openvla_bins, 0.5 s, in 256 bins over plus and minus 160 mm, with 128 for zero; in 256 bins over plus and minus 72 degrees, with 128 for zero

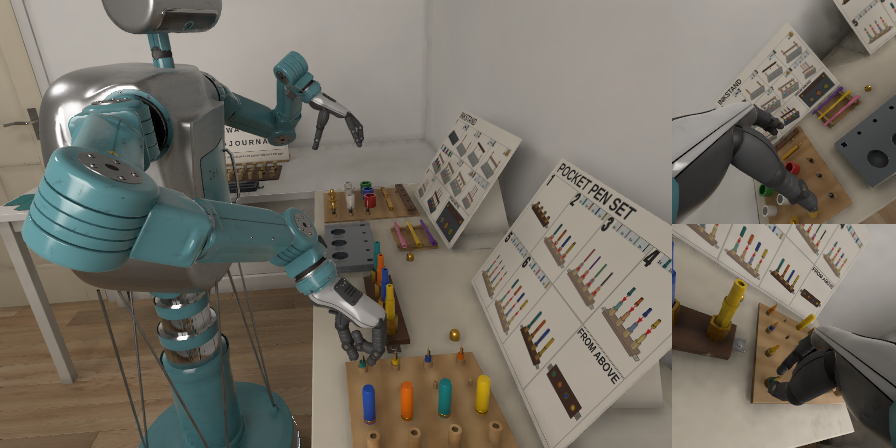R 42 205 676, 7 91 40, 89 13 -45, 6, tips 15 32 124, 15 61 126, 6 44 74. L 4 -214 1159, 7 91 40, -100 7 0, 96, tips 15 12 123, 21 -106 124, 4 -106 125. Base. Camera 492, -7 -91 -40

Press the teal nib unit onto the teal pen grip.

128 133 131 128 128 128 0 128 129 127 129 126 128 128 128 128 128 128 128 128 128 128 255 128 128 128 128 128 128 128 128 128 128 128 128
